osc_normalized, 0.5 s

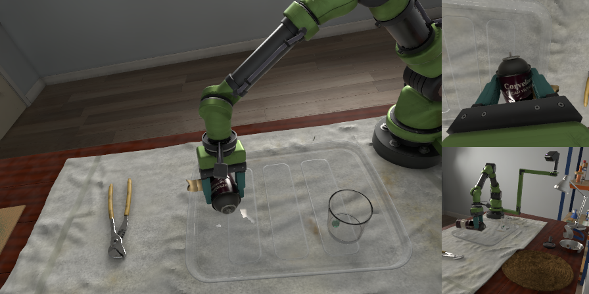R 482 155 92, 11 20 -97, 97 20 15, 64. Camera 397 540 615, 12 -71 -69, -98 1 -18

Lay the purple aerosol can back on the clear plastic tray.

[-0.002, -0.005, -0.229, 0.010, -0.043, 0.023, -0.14]
